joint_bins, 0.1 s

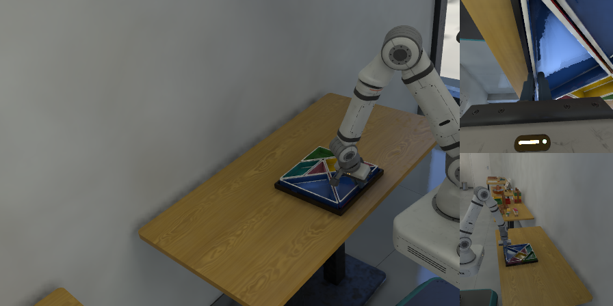R joints -33 24 137 -41 37 150, 376 97 44, 8 -42 -90, 98 17 0, 6. Torso joints 412. Base. Camera -555 1165 1127, 72 -44 -54, -59 -80 -14

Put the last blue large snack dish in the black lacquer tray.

128 129 128 127 127 129 0 128 128 128 128
